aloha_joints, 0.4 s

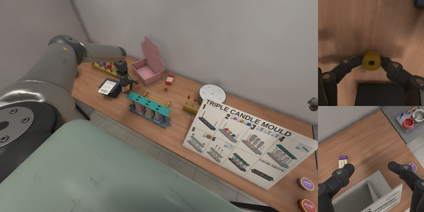R joints 123 52 -122 113 -78 -20 -94, 602 -377 1133, 48 -33 -81, -49 -87 6, 52, tips 0 -36 145, 23 103 129, 0 34 146, -23 103 129. L joints 80 50 -122 57 -52 15 108, 552 525 811, 1 -1 -100, -100 -8 -1, 27, tips 0 24 145, 23 -89 140, 0 -20 147, -23 -88 141. Torso joints 819. Base. Head 29 56. Camera 118 35 1533, 49 27 -83, 48 -88 0
[1.405, 0.880, -2.129, 0.995, -0.905, 0.260, 1.883, 0.21, 0.000, 0.024, 0.145, 0.023, -0.089, 0.140, 0.000, -0.020, 0.147, -0.023, -0.088, 0.141, 2.145, 0.900, -2.133, 1.964, -1.365, -0.348, -1.645, 0.42, 0.000, -0.036, 0.145, 0.023, 0.103, 0.129, 0.000, 0.034, 0.146, -0.023, 0.103, 0.129, 0.819, 0.000, 0.000, 0.000, 0.501, 0.980]

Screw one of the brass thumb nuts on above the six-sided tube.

[1.594, 0.986, -2.089, 1.167, -1.101, 0.209, 1.865, 0.09, 0.000, 0.016, 0.143, 0.023, -0.090, 0.140, 0.000, -0.009, 0.143, -0.023, -0.090, 0.139, 2.145, 0.900, -2.133, 1.964, -1.365, -0.348, -1.645, 0.42, 0.000, -0.036, 0.145, 0.023, 0.102, 0.129, 0.000, 0.034, 0.146, -0.023, 0.102, 0.129, 0.819, 0.000, 0.000, 0.000, 0.500, 0.980]
